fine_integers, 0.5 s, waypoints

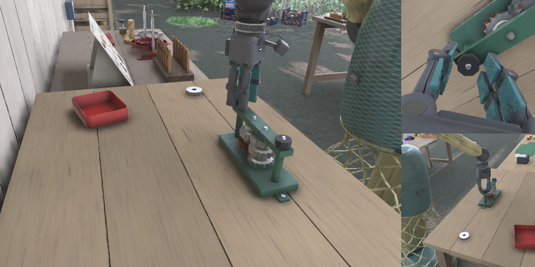R 601 238 130, 0 0 -100, 57 82 0, 42. Base. Camera 742 909 418, -6 -86 -50, -100 4 4
60112,23840,12998,-9295,-29994,40,4176,0,0,0

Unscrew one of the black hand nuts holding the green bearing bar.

60089,23893,12975,-11046,-29394,31,178,22,0,1
